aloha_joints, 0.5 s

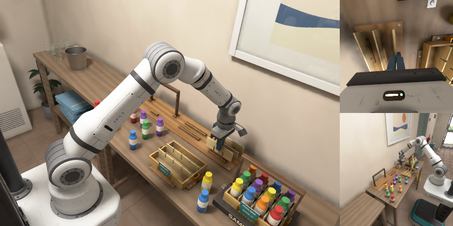R joints 15 43 90 0 47 -105, 640 -154 64, 1 0 -100, -100 0 -1, 3. Torso joints 512. Base. Camera -86 -542 793, 58 57 -58, 73 -69 6
[0.259, 0.753, 1.567, 0.000, 0.813, -1.835, 0.03, 0.512, 0.000, 0.000, 0.000]

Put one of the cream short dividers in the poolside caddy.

[0.269, 0.593, 1.750, 0.012, 0.787, -1.412, 0.00, 0.512, 0.000, 0.000, 0.000]
